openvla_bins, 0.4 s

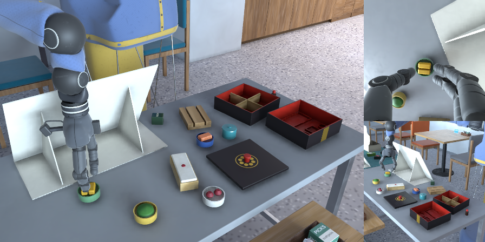R -242 140 898, 2 90 44, -13 -44 89, 42, tips 0 -33 177, 15 31 178, -15 32 178. Camera 653, 0 -85 -52

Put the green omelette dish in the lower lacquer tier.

127 145 136 144 127 130 70 128 128 128 128 128 128 128 128 128
